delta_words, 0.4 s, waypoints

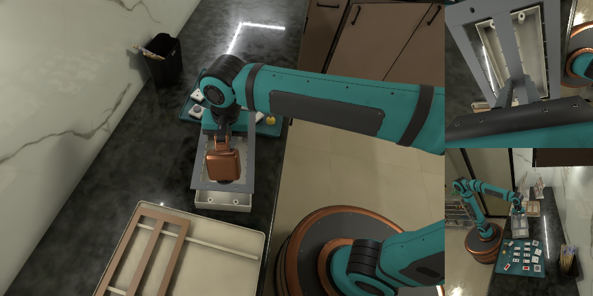R -4 551 390, 0 100 0, 100 0 -9, 25. Base. Camera 692, -2 82 57, 100 3 0

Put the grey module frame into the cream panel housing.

R left 1 down 54 near 1 close 25 B500500500
